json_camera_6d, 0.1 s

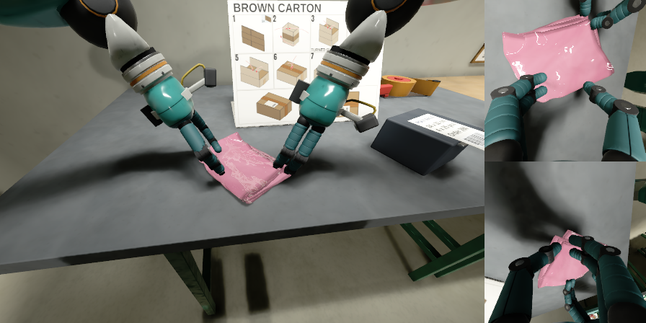R 81 -2 323, -33 76 56, -31 47 -82, 11, tips 0 -14 145, 12 13 146, -12 13 146. L -53 -8 323, 47 70 55, 29 46 -84, 56, tips 0 37 146, 12 -36 146, -12 -36 147. Base. Head -7 40. Camera 235, 0 -76 -65
{"right": {"position": [0.081, -0.002, 0.323], "rotation": [0.891, 0.446, -0.083, -0.313, 0.471, -0.825], "gripper": 0.011, "thumb": [0.000, -0.014, 0.145], "index": [0.012, 0.013, 0.146], "middle": [-0.012, 0.013, 0.146]}, "left": {"position": [-0.053, -0.008, 0.323], "rotation": [0.835, -0.550, -0.010, 0.293, 0.461, -0.838], "gripper": 0.056, "thumb": [0.000, 0.037, 0.146], "index": [0.012, -0.036, 0.146], "middle": [-0.012, -0.036, 0.147]}, "base": [0.000, 0.000, 0.000], "head": [-0.124, 0.705]}

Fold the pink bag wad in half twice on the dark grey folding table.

{"right": {"position": [0.081, -0.002, 0.324], "rotation": [0.885, 0.453, -0.102, -0.336, 0.474, -0.814], "gripper": 0.011, "thumb": [0.000, -0.014, 0.146], "index": [0.012, 0.013, 0.147], "middle": [-0.012, 0.014, 0.146]}, "left": {"position": [-0.053, -0.007, 0.323], "rotation": [0.835, -0.551, -0.010, 0.293, 0.459, -0.839], "gripper": 0.057, "thumb": [0.000, 0.037, 0.146], "index": [0.012, -0.036, 0.146], "middle": [-0.012, -0.038, 0.147]}, "base": [0.000, 0.000, 0.000], "head": [-0.122, 0.703]}
